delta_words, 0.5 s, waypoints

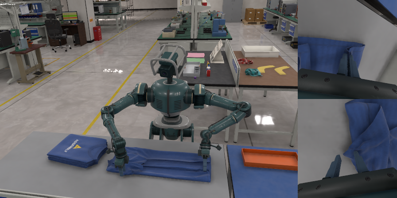R -207 1040 1240, 1 100 1, 19 -1 98, 36. L 297 1042 1244, -10 85 -52, -16 -53 -83, 4. Base. Camera 1875, -2 41 91, 100 4 0

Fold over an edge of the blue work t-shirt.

R down 12 near 2 tipaway 0 close 1 L left 1 away 1 open 2 B500500500
